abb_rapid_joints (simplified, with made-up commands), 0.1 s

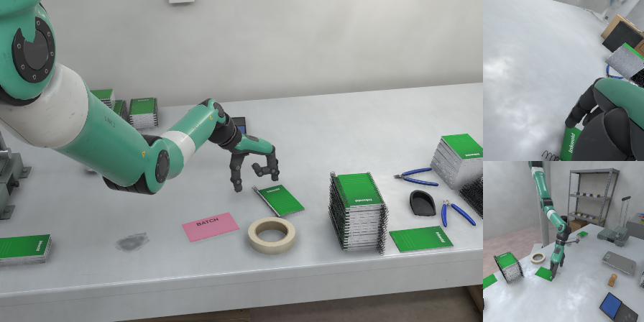R joints -23 36 46 -34 -61 63, 794 207 37, 3 -1 -100, 88 -47 3, 57, tips 22 6 153, 22 112 155, 9 54 93. Camera -188 -584 857, 65 56 -52, 63 -77 -4
MoveAbsJ [-23.1,36.3,46.3,-34.2,-60.5,62.8], v10, fine, tool0;
g_MoveTo 57.3;
Set_thumb [21.5,5.6,153.3];
Set_index [21.5,112.4,155.0];
Set_middle [8.7,54.3,92.5];

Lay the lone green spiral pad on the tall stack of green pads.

MoveAbsJ [-23.2,36.5,45.4,-34.5,-60.1,63.4], v40, fine, tool0;
g_MoveTo 42.9;
Set_thumb [22.5,16.6,145.3];
Set_index [21.5,102.4,152.1];
Set_middle [8.5,54.0,92.2];
